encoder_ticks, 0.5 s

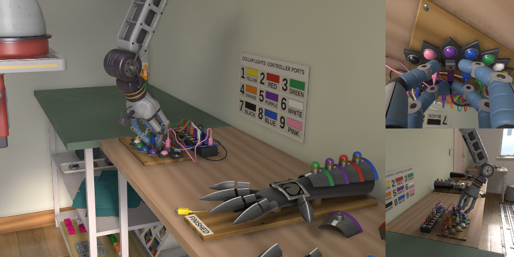R joints -11 70 137 -10 -56 -103, 521 110 64, 43 23 -87, -51 86 -3, 26, tips 18 -21 147, 18 21 146, -18 9 145, -18 -7 144. Torso joints 599. Base. Camera 81 -1144 451, 39 88 -26, 92 -40 1
1924,2846,3611,1935,1407,878,26,18,-21,147,18,21,146,-18,9,145,-18,-7,144,599,0,0,2048

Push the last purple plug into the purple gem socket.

1925,2871,3593,1935,1401,877,26,18,-21,147,18,21,146,-20,-3,139,-18,5,137,599,0,0,2048
